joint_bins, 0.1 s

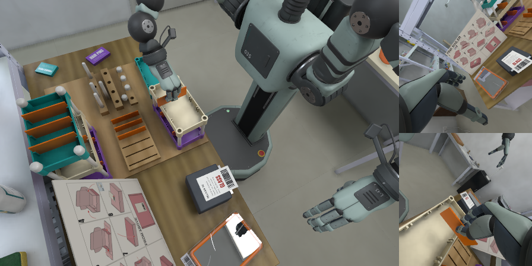R joints 134 27 56 101 23 -44 -84, 443 -17 1009, -2 2 -100, -7 100 2, 0, tips 13 32 105, 18 44 105, 3 44 105, -10 43 102. L joints 160 -3 -86 109 -76 -30 -18, 341 447 1118, 0 0 -100, -100 0 0, 81, tips 13 10 103, 18 -89 104, 3 -89 105, -11 -90 102. Torso joints 650. Base. Camera 631 345 1576, -30 -33 -90, -84 54 8

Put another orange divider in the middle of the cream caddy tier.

128 130 128 133 127 131 128 1 128 128 128 128 128 128 128 128 128 128 128 128 128 128 128 128 128 128 128 255 128 128 128 128 128 128 128 128 128 128 128 128 128 128 128 128
